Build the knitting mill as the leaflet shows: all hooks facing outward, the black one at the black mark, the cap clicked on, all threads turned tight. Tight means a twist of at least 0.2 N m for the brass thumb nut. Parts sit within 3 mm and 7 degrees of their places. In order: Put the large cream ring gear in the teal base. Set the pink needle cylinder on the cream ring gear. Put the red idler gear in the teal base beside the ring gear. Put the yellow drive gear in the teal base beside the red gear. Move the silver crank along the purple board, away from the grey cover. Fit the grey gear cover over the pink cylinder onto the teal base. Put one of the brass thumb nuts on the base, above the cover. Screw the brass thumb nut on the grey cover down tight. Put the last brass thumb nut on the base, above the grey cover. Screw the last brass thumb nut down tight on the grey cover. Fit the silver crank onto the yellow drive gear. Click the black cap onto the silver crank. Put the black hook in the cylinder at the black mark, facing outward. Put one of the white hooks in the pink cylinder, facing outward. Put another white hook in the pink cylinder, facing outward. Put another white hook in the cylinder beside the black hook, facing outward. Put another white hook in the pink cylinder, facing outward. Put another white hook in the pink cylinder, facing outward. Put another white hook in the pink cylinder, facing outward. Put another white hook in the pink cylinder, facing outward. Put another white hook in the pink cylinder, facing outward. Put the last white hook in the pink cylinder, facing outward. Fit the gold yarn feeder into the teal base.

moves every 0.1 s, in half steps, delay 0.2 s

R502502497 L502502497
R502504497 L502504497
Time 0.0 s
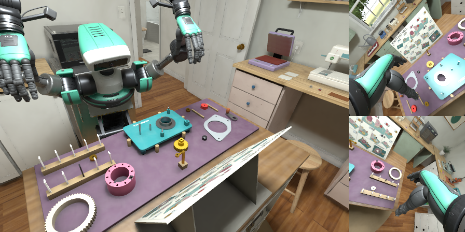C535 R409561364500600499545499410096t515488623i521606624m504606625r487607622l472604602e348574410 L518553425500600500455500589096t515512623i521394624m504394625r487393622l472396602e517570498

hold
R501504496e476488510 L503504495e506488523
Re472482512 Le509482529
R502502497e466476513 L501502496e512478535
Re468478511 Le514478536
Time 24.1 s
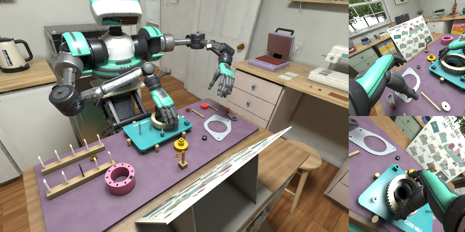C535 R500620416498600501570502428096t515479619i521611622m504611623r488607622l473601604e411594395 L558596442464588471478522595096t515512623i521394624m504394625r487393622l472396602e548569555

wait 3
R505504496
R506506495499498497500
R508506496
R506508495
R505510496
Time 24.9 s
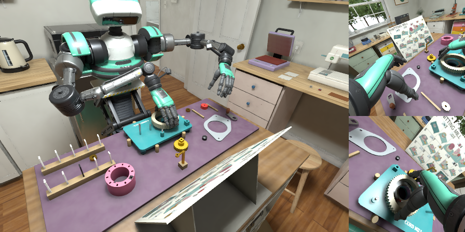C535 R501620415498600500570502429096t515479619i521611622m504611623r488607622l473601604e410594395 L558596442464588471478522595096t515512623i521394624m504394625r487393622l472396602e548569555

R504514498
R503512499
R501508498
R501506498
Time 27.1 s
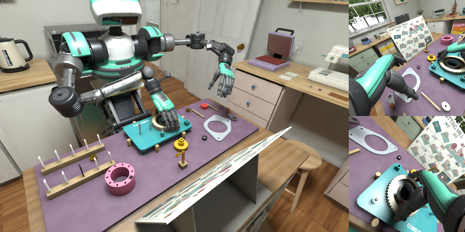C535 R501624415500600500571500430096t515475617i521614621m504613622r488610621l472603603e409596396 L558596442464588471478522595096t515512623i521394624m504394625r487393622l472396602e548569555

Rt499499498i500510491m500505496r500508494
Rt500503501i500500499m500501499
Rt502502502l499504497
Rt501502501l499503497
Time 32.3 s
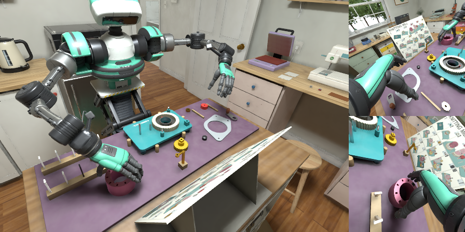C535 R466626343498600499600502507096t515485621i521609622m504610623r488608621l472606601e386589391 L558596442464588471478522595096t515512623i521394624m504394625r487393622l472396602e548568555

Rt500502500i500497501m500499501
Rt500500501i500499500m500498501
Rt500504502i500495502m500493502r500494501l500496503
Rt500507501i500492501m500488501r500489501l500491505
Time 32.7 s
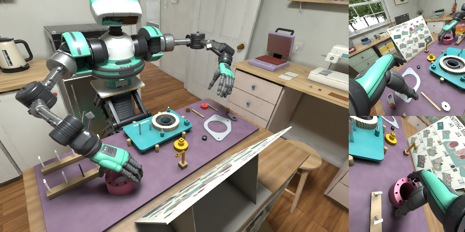C535 R466626343498600499600502507096t515489623i521606624m504609624r488608621l472606601e386589391 L558596442464588471478522595096t515512623i521394624m504394625r487393622l472396602e548568555

Rt500510502m500489501r500489501
Rt500506501i500494500m500495500r500495500l500496502
Rt500503502i500499501m500499500r500496500l501497501
Rt500511503i500494502m500497500
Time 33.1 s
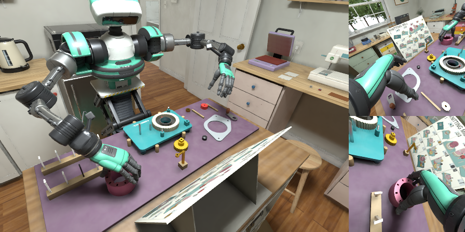C535 R466626343498600499600502507092t515492623i521599625m504599625r488597622l472597606e386589391 L558596442464588471478522595096t515512623i521394624m504394625r487393622l472396602e548568555

Rt500520504i499489502m500494500
Rt500522503i499487501m500493500
Rl499503499
Ri500488502m500492500r500496500
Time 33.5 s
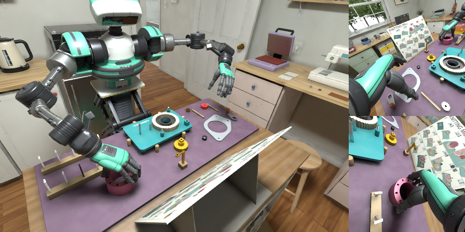C535 R466626343498600499600502507089t515495625i521598626m504599625r488595622l473592608e386589391 L558596442464588471478523595096t515512623i521394624m504394625r487393622l472396602e548568555

hold
Ri499487502
hold
R503502492
R503492495
R507480497500504500500
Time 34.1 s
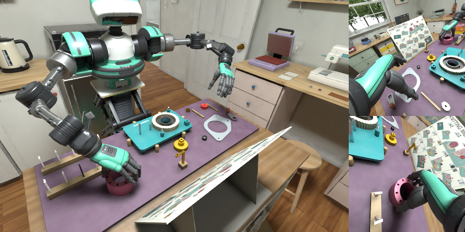C535 R466626343498600499600502507086t515497625i521598626m504599625r488594622l472595607e386589391 L558596442464588471478522595096t515512623i521394624m504394625r487393622l472396602e548568555

R512466508501514498500
R517462524501526498500
R524454543500538500500
R530452555500548500500
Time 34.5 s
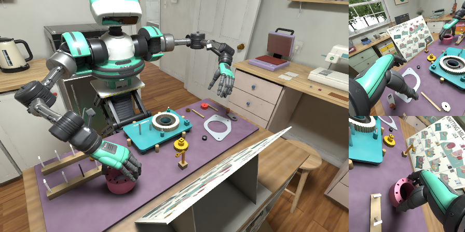C535 R467622343498600500600502503086t515497625i521597626m504598625r488594622l472595607e385589391 L558596442464588471478522595096t515512623i521394624m504394625r487393622l472396602e548568555

R535454563501558498500t498518502r500496500
R537462569501564498500e466476501
R541468574501566498500e485478497
R541468574501568498500e509482494 Le488492528
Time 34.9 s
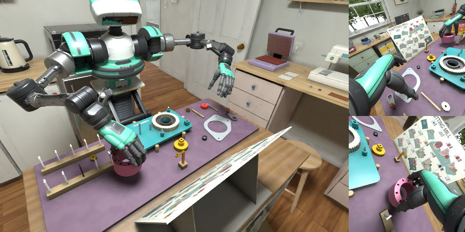C535 R472613354498600500596502472086t515497625i521597626m504598625r487594622l472595607e379587392 L558596442464588471478522595096t515512623i521394624m504394625r487393622l472396602e548568555

R541468574503568499500i500489501r501498500e534486492
R542468573502568501500e556484492
R542470573502568501500e575482493
R541470574500568500500e589480498
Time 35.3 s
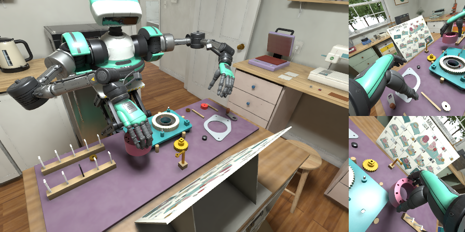C535 R479606369499600500573501431086t514496625i521597626m504598625r487593621l472595607e383584390 L558596442464588470478523595096t515512623i521394624m504394625r487393622l472396602e548567555

R540478576502568501500e597470503
R542484577502568501500e601446509
R543498578503568502500t500518503i499489502r500497501e595408514
R542510580502570504500e591378526
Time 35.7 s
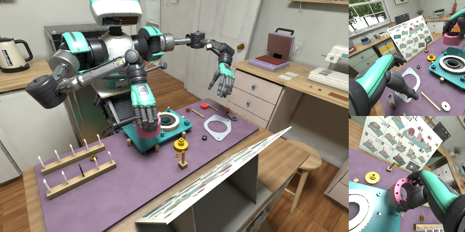C535 R487600385500600500534500406086t514496625i521597626m504598625r488594621l472595607e401581390 L558596442464588471478522595096t515512623i521394624m504394625r487393622l472396602e548567555

R540516576502572504500e590372542
R538520575502570501500e590392557
R534522564502562501500t501519503m501494501r500498500e577424558
R530522555502550501500e563450553
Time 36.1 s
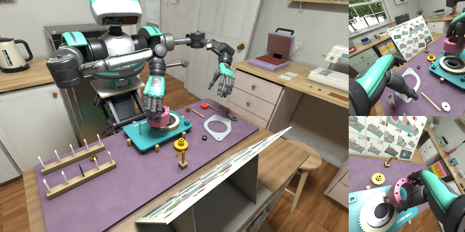C535 R495601401499600500486500401088t514495625i521597626m504598625r487594622l472595607e421562395 L558596442464588471478523595096t515512623i521394624m504394625r487393622l472396602e548567555

R522526539502536501500e543470539
R515528525502522501500e525476527
R508524510500510500500e507474515
R503520502501504498500e498476506
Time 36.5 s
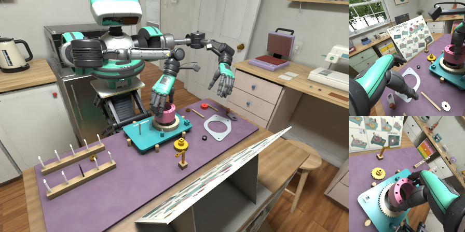C535 R500605412499600500451500413088t515495625i521597626m504598626r487594622l472595607e436552406 L558596442464588471478522595096t515512623i521394624m504394625r487393622l472396602e548567555

R503512499e494478501
R504508498e492478502
Re493478503
hold
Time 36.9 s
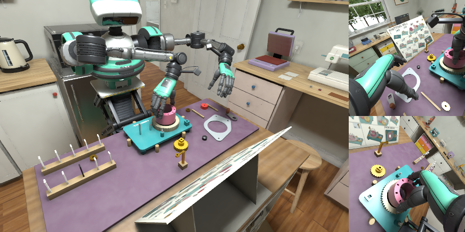C535 R501609414499600500447500415087t515496625i521597626m504598626r487594622l472595607e437550409 L558596442464588471478523595096t515512623i521394624m504394625r487393622l472396602e548567555

hold
Rt499517502m500493500r501497500
hold
hold
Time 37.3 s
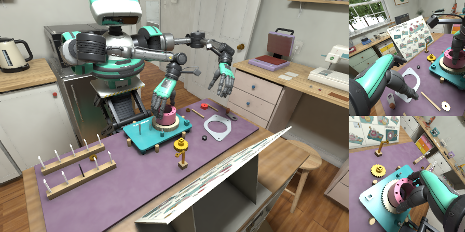C535 R501609414499600501447500415087t515496625i521597626m504598626r487594622l472595607e438549409 L558596442464588471478523595096t515512623i521394624m504394625r487393622l472396602e547567555

hold
R504500501
hold
hold
R503502499
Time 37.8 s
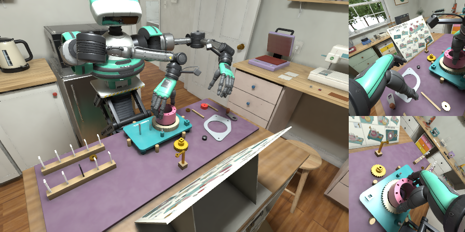C535 R501609414500600501447500415087t515496625i521597626m504598626r488594622l472595607e438549409 L558596442464588471478523595096t515512623i521394624m504394625r487393622l472396602e548567555

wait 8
R504504498499500502500
R504506498e498480506
R504508498498500503500e498472511
R505508496e496472509
R504508498e498480506
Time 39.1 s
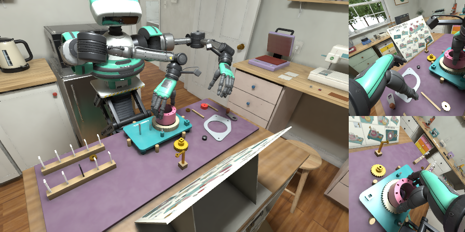C535 R501610414499600500447499415087t515496625i521597626m504598626r488593622l472595607e438549410 L558596442464588471478522595096t515512623i521394624m504394625r487393622l472396602e548567555

R504506498
R503506499
R503508499
hold
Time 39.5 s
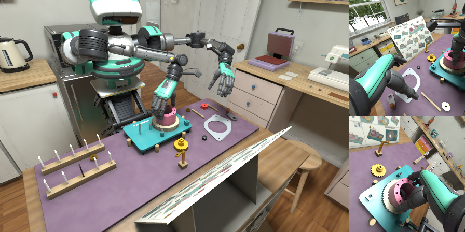C535 R501611414498600499447498415087t515496625i521597626m504598626r488593622l472595607e439547411 L558596442464588471478523595096t515512623i521394624m504394625r487393622l472396602e547567555

R504504498
R504508498
R504510498
hold
